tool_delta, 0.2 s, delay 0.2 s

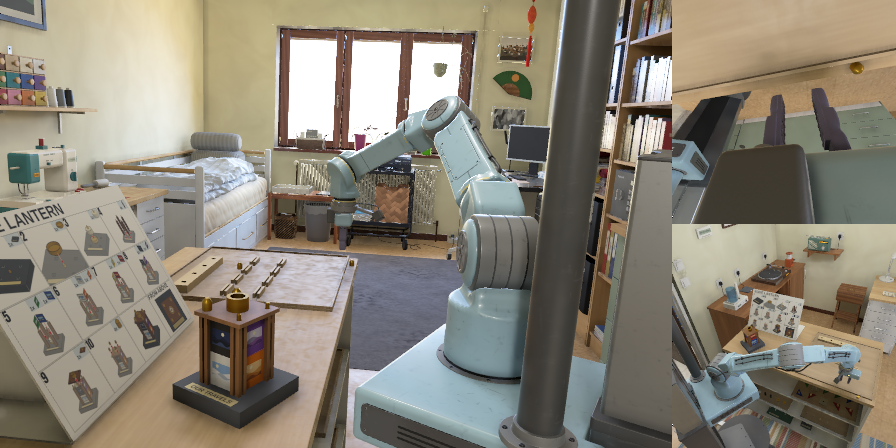R 31 330 1388, 0 100 0, 9 0 100, 28. Base. Camera 413, 1 19 98, 100 -4 0

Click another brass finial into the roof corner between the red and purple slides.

R484581524499500500500 B500500500
